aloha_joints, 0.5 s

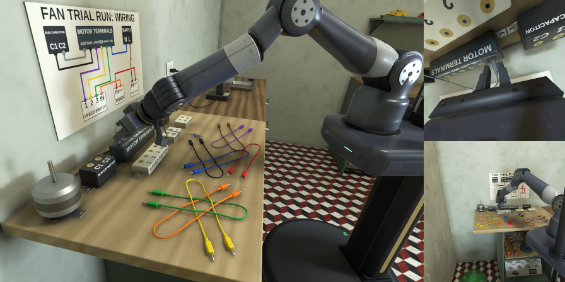R joints -7 75 44 -57 32 79, 824 0 78, 65 -36 -67, 49 87 0, 19. Torso joints 542. Base. Camera 649 649 388, -12 -89 -44, -99 10 6
[-0.129, 1.313, 0.769, -0.996, 0.558, 1.376, 0.17, 0.542, 0.000, 0.000, 0.000]

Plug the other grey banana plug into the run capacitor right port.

[-0.185, 1.103, 0.933, -0.837, 0.814, 0.973, 0.17, 0.542, 0.000, 0.000, 0.000]
